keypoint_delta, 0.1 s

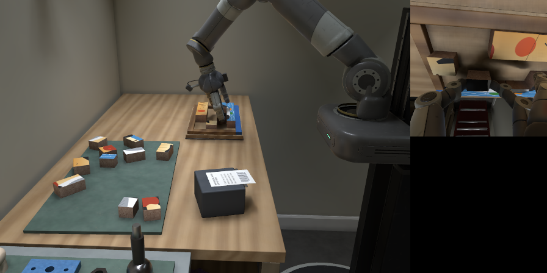R 65 458 1412, 30 95 3, 3 -4 100, 48, tips 0 -37 176, 30 116 164, 0 34 178, -30 116 164. Base. Camera 527, 0 37 93, 100 0 0

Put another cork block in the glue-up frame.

R502507500500499516499500486t500502500i500500500m500497499r500500500
